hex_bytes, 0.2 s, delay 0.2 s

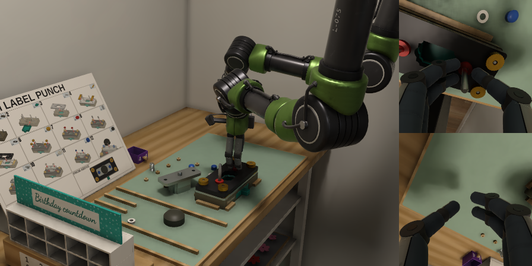R 106 519 1398, -1 100 0, 16 0 -99, 15, tips 0 -17 145, 12 15 146, -12 16 146. L 109 556 1192, 1 100 1, 28 -1 96, 16, tips 0 17 146, 12 -16 147, -12 -16 147. Base. Camera 630, 1 37 93, 100 -2 0

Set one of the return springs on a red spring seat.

800800800800800800E048008008008008008008008008008F07356FB7FE804761DF1800800800800800800800800800800800800
